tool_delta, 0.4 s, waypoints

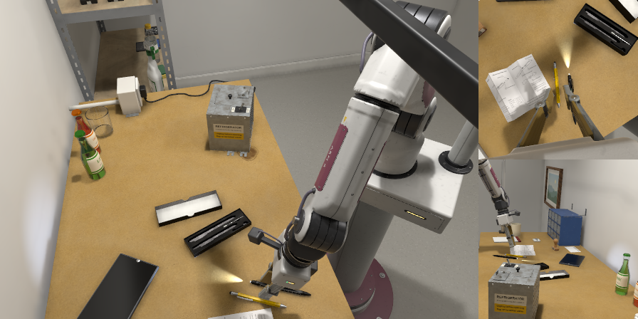R 48 789 377, -30 95 8, 16 -4 99, 26. Camera 1629, -1 71 71, 100 2 0

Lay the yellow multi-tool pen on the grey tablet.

R510496514500505512500
